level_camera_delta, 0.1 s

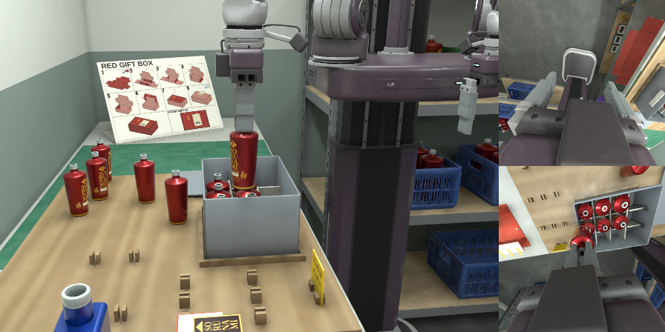R -10 187 758, -1 100 -1, -11 1 99, 15. L 434 206 810, 0 100 0, -99 0 -12, 94. Base. Camera 1277, 0 33 94, 100 0 0

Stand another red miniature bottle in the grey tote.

R547500518501500499485 L500500500 B500500500
